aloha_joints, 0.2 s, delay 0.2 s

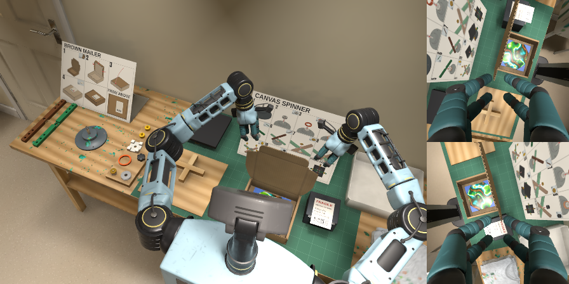R joints 100 32 -86 73 106 -92 58, 558 -126 331, 1 25 -97, 96 -26 -6, 18, tips 19 -17 131, 19 17 131, -19 17 131, -19 -17 131. L joints 84 29 -60 73 88 -104 59, 560 133 329, 0 -27 -96, -96 -26 7, 19, tips 19 18 131, 19 -17 131, -19 -18 131, -19 18 131. Torso joints 747. Base. Camera -227 -53 1270, 58 25 -78, 40 -92 0
[1.470, 0.506, -1.040, 1.266, 1.536, -1.815, 1.021, 0.17, 0.019, 0.018, 0.131, 0.019, -0.017, 0.131, -0.019, -0.018, 0.131, -0.019, 0.018, 0.131, 1.749, 0.561, -1.493, 1.277, 1.849, -1.600, 1.019, 0.16, 0.019, -0.017, 0.131, 0.019, 0.017, 0.131, -0.019, 0.017, 0.131, -0.019, -0.017, 0.131, 0.747, 0.000, 0.000, 0.000]

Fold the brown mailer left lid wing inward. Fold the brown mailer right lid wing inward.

[1.369, 0.494, -1.079, 1.305, 1.476, -1.720, 1.024, 0.25, 0.019, 0.022, 0.131, 0.019, -0.022, 0.131, -0.019, -0.022, 0.131, -0.019, 0.022, 0.131, 1.643, 0.569, -1.518, 1.320, 1.794, -1.492, 1.033, 0.25, 0.019, -0.022, 0.131, 0.019, 0.022, 0.131, -0.019, 0.022, 0.131, -0.019, -0.022, 0.130, 0.747, 0.000, 0.000, 0.000]
